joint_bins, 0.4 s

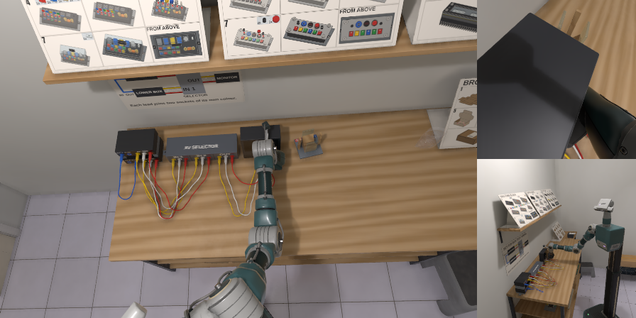R joints 18 29 32 64 1 -85 94, 450 -590 22, 42 20 -89, -54 -73 -42, 0, tips 17 36 106, 18 56 109, 7 45 63, -10 43 56, -22 42 51. Torso joints 852. Base. Camera 9 -235 1276, 38 -19 -91, -62 -78 -10

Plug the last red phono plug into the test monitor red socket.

123 126 130 135 129 126 128 10 125 115 134 125 140 135 128 128 128 128 128 128 128 128 128 128 128 128 128
